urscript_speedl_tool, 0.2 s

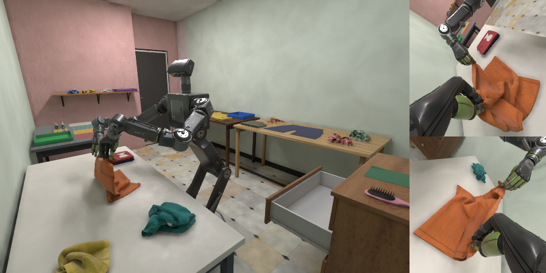R -663 441 1170, -21 96 -16, 61 0 -79, 0, tips 16 40 125, 21 52 126, 5 49 126, -13 47 121, -28 49 110. L -488 369 947, -20 97 -16, 61 -1 -79, 0, tips 14 -38 125, 21 -52 126, 5 -53 127, -13 -47 121, -28 -49 110. Base. Camera 1370, -1 27 96, 100 2 0

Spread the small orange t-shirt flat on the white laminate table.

speedl(in_tool([0.000, 0.000, 0.000, 0.00, 0.00, 0.00]), a=5) # right
rq_move(255) # right
set_thumb([0.000, 0.000, 0.000]) # right
set_index([0.000, 0.000, 0.000]) # right
set_middle([0.000, 0.000, 0.000]) # right
set_ring([0.000, 0.000, 0.000]) # right
set_little([0.000, 0.000, 0.000]) # right
speedl(in_tool([-0.002, -0.002, -0.001, 0.00, 0.00, 0.00]), a=5) # left
rq_move(255) # left
set_thumb([0.000, 0.000, 0.000]) # left
set_index([0.000, 0.000, 0.000]) # left
set_middle([0.000, 0.000, 0.000]) # left
set_ring([0.000, 0.000, 0.000]) # left
set_little([0.000, 0.000, 0.000]) # left
set_base([0.000, 0.000, 0.00])
